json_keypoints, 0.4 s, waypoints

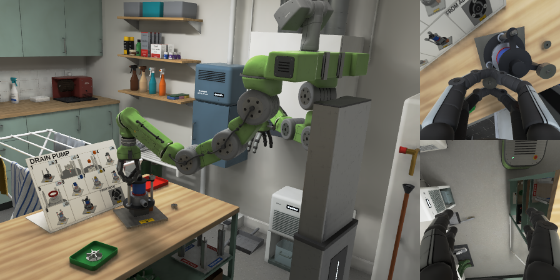R 466 -393 210, 0 0 -100, 0 100 0, 126, tips 18 -74 147, 18 74 147, -18 74 147, -18 -74 147. L 590 343 178, 0 0 -100, -48 -88 0, 0, tips 20 4 144, 18 -5 145, -18 -4 144, -18 5 145. Base. Camera -619 1205 759, 65 -72 -26, -73 -68 5
{"right": {"points": [466.0, -392.6, 329.8, 465.6, -465.6, 209.7, 465.7, -319.5, 209.8], "thumb": [18.4, -73.8, 146.7], "index": [18.4, 73.6, 146.7], "middle": [-18.4, 73.6, 146.7], "ring": [-18.4, -73.6, 146.7]}, "left": {"points": [589.5, 343.1, 298.1, 584.8, 334.3, 178.1, 594.4, 351.8, 178.1], "thumb": [19.7, 4.4, 144.4], "index": [18.4, -5.2, 145.0], "middle": [-18.4, -3.7, 144.4], "ring": [-18.4, 4.6, 144.5]}, "base": [0.0, 0.0, 0.000]}

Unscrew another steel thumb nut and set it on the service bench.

{"right": {"points": [465.2, -393.6, 329.8, 464.9, -466.5, 209.7, 464.9, -320.4, 209.9]}, "left": {"points": [589.5, 342.4, 300.4, 572.1, 337.5, 180.4, 607.1, 346.9, 180.4], "thumb": [18.7, 16.4, 146.6], "index": [18.4, -15.9, 146.6], "middle": [-18.4, -17.9, 146.9], "ring": [-18.4, 16.4, 146.7]}, "base": [0.0, -0.1, 0.000]}
